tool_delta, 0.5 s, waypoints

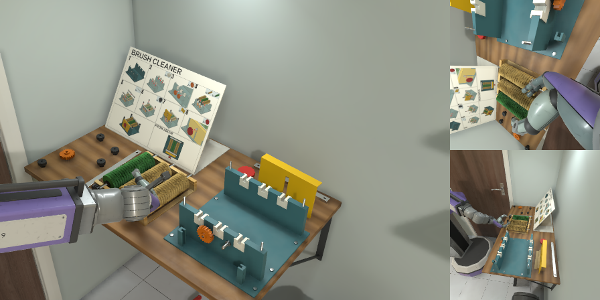R -181 819 965, -34 7 94, 36 93 7, 58, tips 15 11 122, 23 84 123, 6 84 123, -8 32 78, -18 32 70. Base. Camera 955, 3 59 81, 100 -5 0

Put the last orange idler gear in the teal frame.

R454480582500444443501t500499500i500500500m500500500r500500499l500500500 B500500500
